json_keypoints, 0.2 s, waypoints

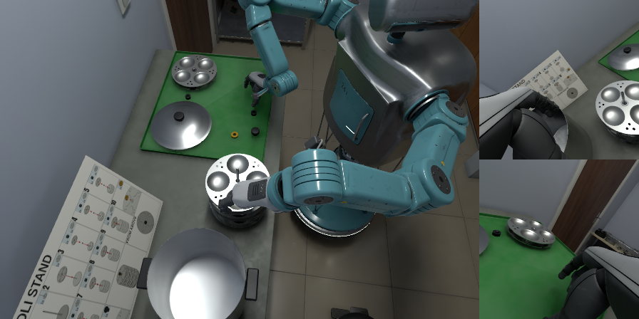R 398 -242 65, 25 -17 -95, -4 -98 17, 48, tips 15 4 124, 15 90 126, 7 43 74. L 604 301 368, -14 -3 -99, -88 45 11, 96, tips 15 12 123, 21 -106 124, 4 -106 125. Base. Camera 717 536 989, -17 -49 -86, -93 36 -2
{"right": {"points": [367.7, -221.2, 179.5, 399.4, -208.5, 59.5, 396.8, -275.5, 71.0], "thumb": [15.1, 3.8, 124.3], "index": [14.8, 90.2, 125.6], "middle": [6.7, 43.2, 73.6]}, "left": {"points": [620.1, 304.6, 487.2, 552.3, 327.2, 374.7, 654.9, 274.5, 362.1], "thumb": [15.2, 12.0, 123.1], "index": [21.2, -105.6, 124.2], "middle": [4.1, -106.2, 125.3]}, "base": [0.0, 0.0, 0.000]}

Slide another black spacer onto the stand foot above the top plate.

{"right": {"points": [359.3, -215.9, 181.7, 395.5, -203.5, 63.4, 391.5, -267.8, 73.4], "thumb": [15.1, 5.8, 121.3], "index": [14.8, 86.2, 118.6], "middle": [6.7, 43.2, 73.7]}, "left": {"points": [620.2, 304.5, 486.8, 552.4, 327.1, 374.3, 654.9, 274.5, 361.7]}, "base": [0.0, -0.1, 0.000]}
